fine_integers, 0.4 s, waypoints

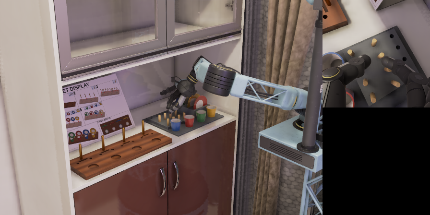R 700 305 96, 34 49 -80, 89 -44 11, 20, tips 0 -22 176, 30 123 159, 0 20 178, -30 119 162. Camera -949 1700 970, 72 -58 -37, -63 -77 -1
70031,30451,9593,-23348,-15032,-8518,1955,0,-2246,17634,3034,12284,15871,0,2039,17823,-3034,11867,16221

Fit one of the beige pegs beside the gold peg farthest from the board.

71364,29631,7845,-23059,-13546,-9290,1924,0,-2236,17641,3034,12522,15708,0,1953,17755,-3034,12430,15656
